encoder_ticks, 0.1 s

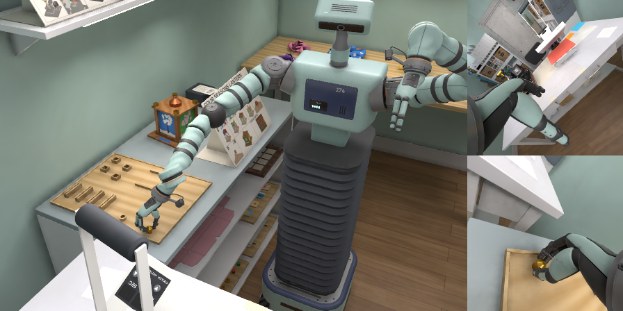R joints 69 40 -77 33 -138 56 -131, 670 -415 30, 0 0 -100, 75 -66 0, 16, tips 13 24 104, 20 53 105, 5 53 105. L joints 114 80 -65 97 131 -113 82, 470 261 512, 0 0 -100, -100 0 0, 81, tips 13 10 103, 18 -89 104, 3 -90 105. Torso joints 307. Base. Camera 1517 313 1036, -75 -37 -55, -44 90 0
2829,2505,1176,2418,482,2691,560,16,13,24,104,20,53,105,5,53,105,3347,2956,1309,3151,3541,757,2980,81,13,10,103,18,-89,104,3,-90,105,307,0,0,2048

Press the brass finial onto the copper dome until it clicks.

2831,2510,1174,2428,480,2695,563,0,14,39,100,19,46,102,4,45,102,3347,2957,1309,3151,3541,757,2980,81,13,10,103,18,-89,104,3,-90,105,307,0,0,2048
